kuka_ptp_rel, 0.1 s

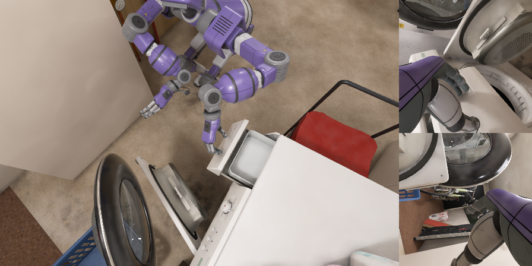R joints 153 -14 -118 97 -146 100 -101, 613 116 701, 66 -52 -55, 75 50 43, 96, tips 15 -12 123, 21 106 124, 4 106 125, -13 107 122. L joints 23 110 34 104 69 -85 18, 543 497 803, -23 55 -80, -97 -15 17, 50, tips 15 -14 125, 21 -79 126, 4 -79 126, -13 -81 121. Torso joints 93. Camera 780 628 1691, -22 -23 -95, -67 74 -2

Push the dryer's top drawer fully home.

R: PTP_REL {A1 0.01, A2 0.06, A3 -0.01, A4 0.05, A5 -0.01, A6 -0.01, A7 0.03}
L: PTP_REL {A1 0.96, A2 -1.46, A3 -0.68, A4 -1.88, A5 -1.12, A6 0.14, A7 -2.60}
L: SET_ring({ring_x -1.0, ring_y 0.7, ring_z 0.7})
